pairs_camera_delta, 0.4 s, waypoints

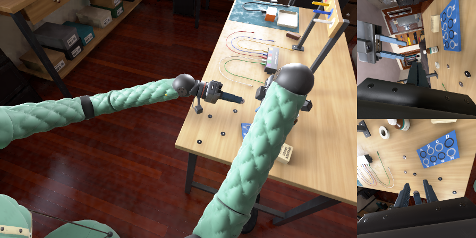R 283 -50 697, 2 20 98, -28 94 -19, 34. L 223 -72 755, 96 27 -7, 2 19 98, 2. Camera 714, 1 -59 -81

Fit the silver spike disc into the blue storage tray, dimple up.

R: position x=+81 y=+67 z=-62 rotation rx=+0.1 ry=+0.0 rz=+0.0 | L: position x=+35 y=+25 z=-3 rotation rx=-1.3 ry=-14.1 rz=+6.0 grip=-2
